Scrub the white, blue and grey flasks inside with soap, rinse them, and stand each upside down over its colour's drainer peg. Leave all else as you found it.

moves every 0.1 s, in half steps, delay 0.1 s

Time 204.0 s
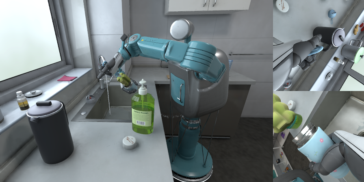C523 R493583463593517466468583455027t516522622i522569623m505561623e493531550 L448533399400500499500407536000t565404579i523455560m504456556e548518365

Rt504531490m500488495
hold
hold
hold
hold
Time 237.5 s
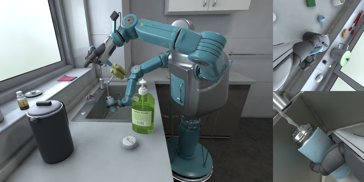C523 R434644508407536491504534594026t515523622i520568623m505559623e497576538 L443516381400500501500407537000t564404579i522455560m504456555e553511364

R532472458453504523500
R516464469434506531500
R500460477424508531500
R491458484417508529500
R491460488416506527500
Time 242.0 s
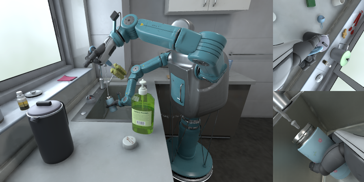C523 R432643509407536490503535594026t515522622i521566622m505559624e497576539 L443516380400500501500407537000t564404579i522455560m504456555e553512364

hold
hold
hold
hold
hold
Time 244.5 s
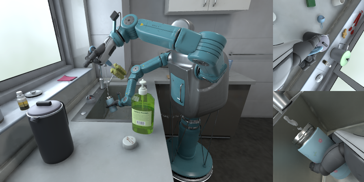C523 R432643509407536490503535594026t514522622i520566622m505559624e497576539 L443516380400500501500407537000t564404579i522455560m504456555e553512364

hold
hold
hold
hold
hold
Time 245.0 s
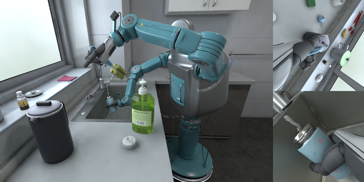C523 R432644509407536490503535594026t514522622i520566622m505559624e497576539 L443516380400500501500407537000t564404579i522455560m504456555e553512364

hold
hold
hold
R503498497
R519498485
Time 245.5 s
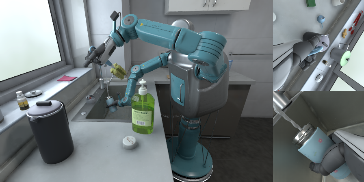C523 R432644509407536490503535594026t514522622i520566622m505559624e497576539 L443516380400500501500407537000t564404579i522455560m504456555e553512364

R535496468496502501500
R538484458476504511500
R530472459454504523500e499496511
R514464469434506531500
R500460477424508531500
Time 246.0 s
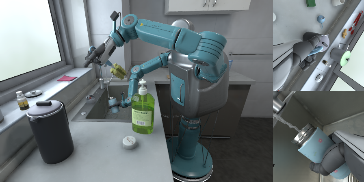C523 R439640501404526487502550586026t514522622i520566622m505559624e497577539 L443516380400500501500407537000t564404579i522455560m504456555e553511364

R491460484417508529500
R490460486416506527500
R493462489415504523500
R495464489414504518500
R497468488412504512500
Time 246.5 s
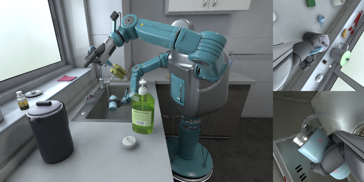C523 R438629496401489488486594530026t514522622i520566622m505559624e499577551 L443516380400500501500407537000t564404579i522455560m504456555e553511364

R499470488411502508500e519510545
R502474483411502502500e519510538
R502476479414504495500e519514532
R501480473414504488500e519518524
R500484469415504484500e519520516
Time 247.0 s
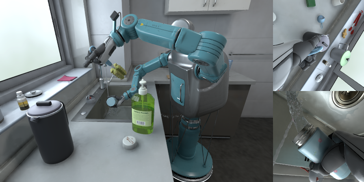C523 R438621493402481507480586453026t515522622i520566622m505559624e504581562 L443516380400500501500407537000t564404579i522455560m504456555e553511364

R501490465418506481500e518524505
R502494462424506481500e518530497
R501500466440506485500e516528491
R500502477458506489500
R501502487478502494500
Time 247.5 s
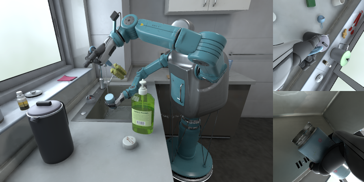C523 R438620484402505518485538409026t515522622i520566622m505559624e509588563 L443516380400500501500407537000t564404579i522455560m504456555e553512364

hold
hold
hold
hold
hold
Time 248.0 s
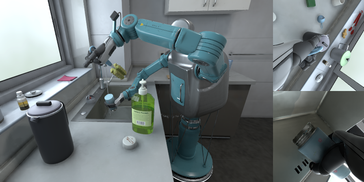C523 R438620483402510518485529405026t515522622i520566622m505559624e510589562 L443516380400500501500407537000t564404579i522455560m504456555e553511364

hold
hold
hold
hold
hold
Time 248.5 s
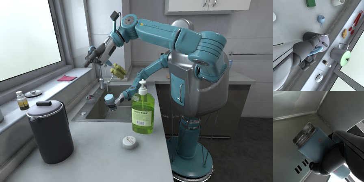C523 R438620483402510518485529405026t515522622i520566622m505559624e510589562 L443516380400500501500407537000t564404579i522455560m504456555e553511364

hold
hold
hold
R512476499498502494500
R524450497499504488500
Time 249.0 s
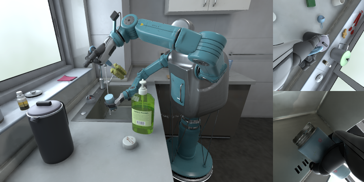C523 R438620483402510518485529405026t515522622i520566622m505559624e510589562 L443516380400500501500407537000t565404579i522455560m504456555e553511364

R536420496497504482500
R546402496496504476500
R553390498496504472500e467442507
R556384501498504471500t503537488m500488495e465434501
R559382504496502472500e468434496
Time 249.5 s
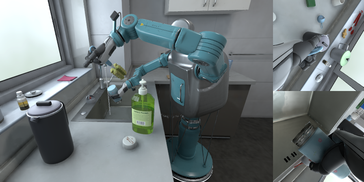C523 R448600482406527521487529405026t515522622i520566622m505559624e505579565 L443516380400500501500407537000t564404579i522455560m504456555e553512364

R560380506496500472500e469434494
R561382510496498472500e472432489
R561382510495498474500e475430490
R564384514493496475500
R567388517493496475500
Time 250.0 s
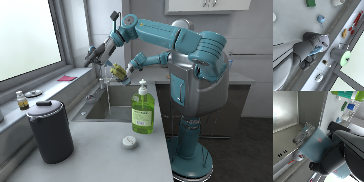C523 R464570484415549518495528404025t515522622i520566622m504558624e497562564 L443516380400500501500407537000t564404579i522455560m504456555e553511364

R570390520494494477500
R573392524492492479500
R576398529489490482500e505422519
R580402534488488485500e515420531
R583406539487488489500t502537488e519432530
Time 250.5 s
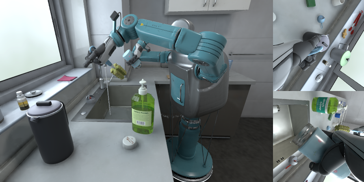C523 R483543489425565508507521402025t515522622i520566622m504558624e495543564 L443516380400500501500407537000t564404579i522455560m504456555e553512364

R586412541485486492500e530434540
R590418542486486494500e536436546
R596424546484486496500e531450537
R601430549483484498500e531460531
R602438553485484500500
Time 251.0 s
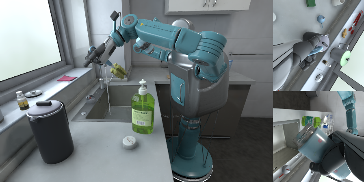C523 R507521500429569490521507402025t514522622i520566622m504558624e503526574 L443516380400500501500407537000t564404579i522455560m504456555e553511364

R604446554487484504500
R609454555485482506500
R612466554483480507500
R615474556484478509500
R617482557484476511500
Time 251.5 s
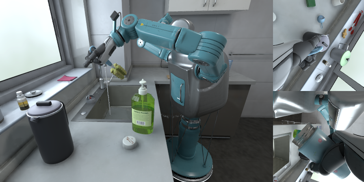C523 R535508513428563469536496407025t514522622i520566622m504558624e512518583 L443516380400500501500407537000t564404579i522455560m504456555e553511364

R617490557485474512500
R616500559483472513500e525484516
R613506564481468514500e524488512
R610514567481464514500e519498516
R606522570479462514500e517504518
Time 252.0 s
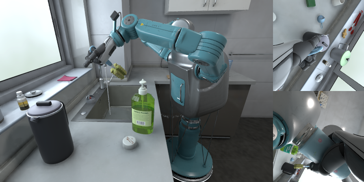C523 R565506528431546444558488420025t514522622i520566622m504558624e520514589 L443516380400500501500407537000t564404579i522455560m504456555e553512364

R602528576479458514500
R596536579479456514500
R587544584477452515500
R579550590478450512500
R571556592480448512500e493492489
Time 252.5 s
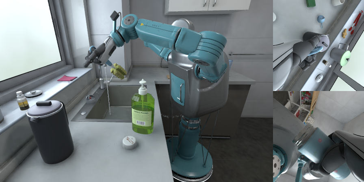C523 R590512544450525417583486445025t514522622i520566622m504558624e523516592 L443516380400500501500407537000t564404579i522455560m504456555e553511364

R563562593483448513500e500476485
R555566595487448512500e504480491
R549570596491450513500
R543574596495452512500
R538576593499456513500m501491497
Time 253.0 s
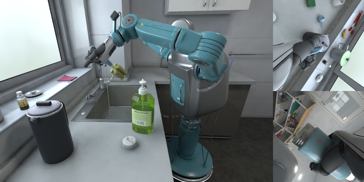C523 R609530570494504400600492494024t514522622i520565622m504557623e524513591 L443516380400500501500407537000t564404579i522455560m504456555e553511364

R536578592502458514500
R534578592504458515500
R529576590507462517500
R525568582508466514500
R520554565508472512500
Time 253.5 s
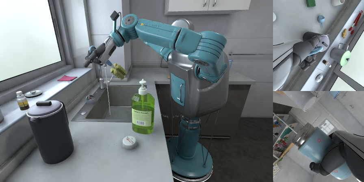C523 R620550594530506405595505530024t514522622i520565622m505556623e527516595 L443516380400500501500407537000t564404579i522455560m504456555e553511364

R515538546507480509500
R507520525504488505500
R503506510
Ri500484496m500492498
hold
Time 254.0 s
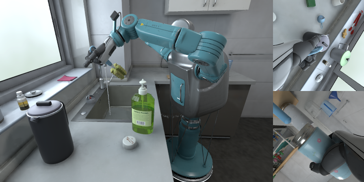C523 R623559605543511411589510545024t514522622i520565622m505556623e530518598 L443516380400500501500407537000t564404579i522455560m504456555e553511364

R500502500
R501514498504502499500
R503530495506502498500
R503540495504502499500
R501544498502504499500
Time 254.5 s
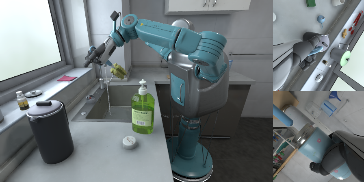C523 R624563605543513411589509544024t514522622i521565622m505557624e530519598 L443516380400500501500407537000t565404579i522455560m504456555e553511364

R499548498
R498554499502504499500
R498562501501506502500
R500566500501506502500
R499554498
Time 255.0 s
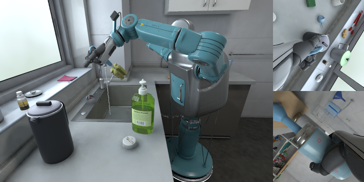C523 R623576604539514409591508541024t514522622i521565622m505557624e534526603 L443516380400500501500407537000t564404579i522455560m504456555e553511364

R499538498502502499500
R499532498
R500530500
R500528500501502502500
R500526500t505537487m500491496
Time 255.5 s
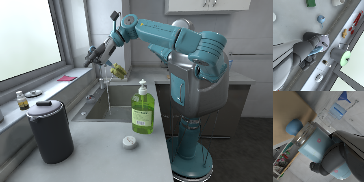C523 R623588604538514408592508539024t514522622i521565622m505557624e538531606 L443516380400500501500407537000t564404579i522455560m504456555e553511364

R500516500
R500506500
hold
R500500500500500500500
hold
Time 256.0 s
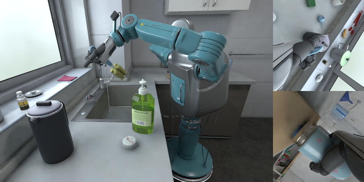C523 R623592604537514408592508538023t515523622i521565622m504556623e539533607 L443516380400500501500407537000t564404579i522455560m504456555e553511364

hold
Rt502528492i499488497m500494498
Rt501510498i500496499m500498499
Rt500499500i500501500m500501500
Rm500502500
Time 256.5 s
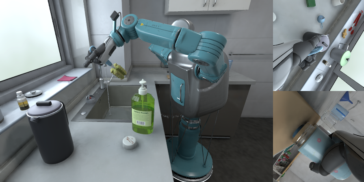C523 R623592604537514408592508538025t515521622i521565622m504556623e539533607 L443516380400500501500407537000t564404579i522455560m504456555e553511364

Rt500501500i500502500m500502500
Rt500501500i500502500m500502500
Rt500497500i500506501m500508500
Rt500490502i500517503m500518502
Rt500482502i500523503m500529502
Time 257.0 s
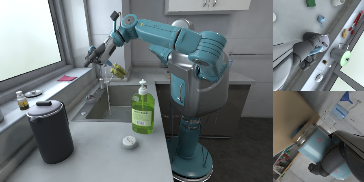C523 R623592604537514408592508538033t515517622i521570622m504561623e539533607 L443516380400500501500407537000t564404579i522455560m504456555e553511364

Rt500479501i500526501m500523502
Ri500514500m500518500
Ri500503500m500510500
Rt501497500i500496501m500507500
Ri500496500m500505499
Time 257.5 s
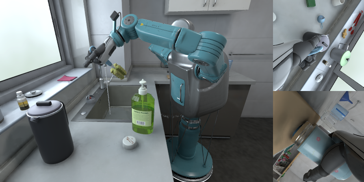C523 R623592604537514408592508538086t515494624i521598625m504592625e539533607 L443516380400500501500407537000t564404579i522455560m504456555e553511364

Rt501501501i500498500m500503500
Rm500502500
Rt500503500
R498500501t500503500
R496500501m501500500
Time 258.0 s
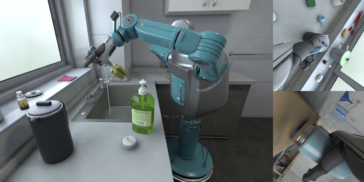C523 R623592604537514408592508538086t516494624i521594625m504597625e539533607 L443516380400500501500407537000t564404579i522455560m504456555e553511364

R496500501m500499500
R496498499m500498500
R494498500
hold
R496500501t499502500i500499500
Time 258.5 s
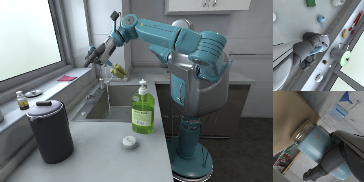C523 R622591604537514408592508538083t516496624i521594625m504595625e538533606 L443516380400500501500407537000t564404579i522455560m504456555e553511364

R495498504t500508501i500495500m500498500
R490490515
R483482530t500507501m500497500
R481472545t499497499i500504500m500501500
R479466551
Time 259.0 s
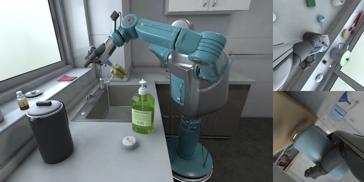C523 R620589607537514408592508538073t516503625i521590625m504593625e538532606 L443516380400500501500407537000t564404579i522455560m504456555e553511364

R480466547t500496499
R483470538
R491482521
hold
hold
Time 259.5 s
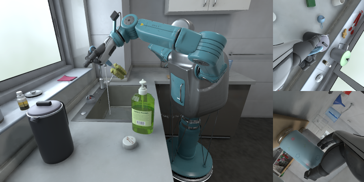C523 R615582618537514408592509538080t515499624i521594625m504594625e538531606 L443516380400500501500407537000t564404579i522455560m504456555e553511364

hold
R500500500
hold
hold
hold
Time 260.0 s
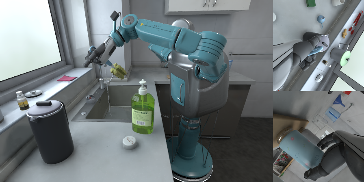C523 R615582618537514408592508538080t515499624i521594625m504594625e538531606 L443516380400500501500407537000t564404579i522455560m504456555e553511364

hold
hold
hold
hold
hold
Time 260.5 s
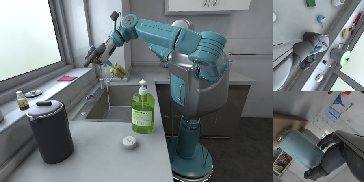C523 R615582618537514408592508538080t515499624i521594625m504594625e538531606 L443516380400500501500407537000t564404579i522455560m504456555e553511364

hold
hold
hold
hold
hold
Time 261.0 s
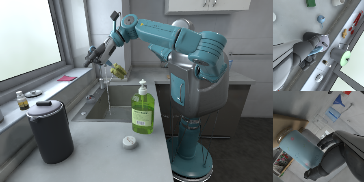C523 R615582618537514408592508538080t515499624i521594625m504594625e538531606 L443516380400500501500407537000t564404579i522455560m504456555e553511364

hold
hold
hold
hold
hold
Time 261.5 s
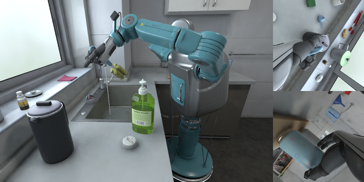C523 R615582618537514408592508538080t515499624i521594625m504594625e538531606 L443516380400500501500407537000t564404579i522455560m504456555e553511364

hold
hold
hold
hold
hold
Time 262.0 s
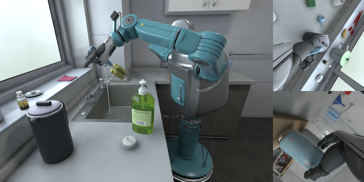C523 R615582618537514408592508538080t515499624i521594625m504594625e538531606 L443516380400500501500407537000t564404579i522455560m504456555e553511364

hold
hold
hold
hold
hold
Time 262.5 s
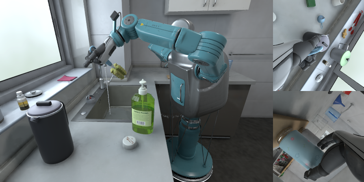C523 R615582618537514408592508538080t515499624i521594625m504594625e538531606 L443516380400500501500407537000t564404579i522455560m504456555e553511364

hold
hold
hold
hold
hold
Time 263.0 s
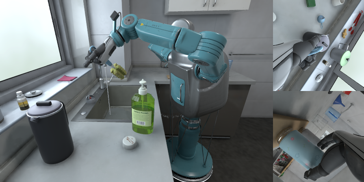C523 R615582618537514408592508538080t515499624i521594625m504594625e538531606 L443516380400500501500407537000t564404579i522455560m504456555e553511364

hold
hold
hold
hold
hold
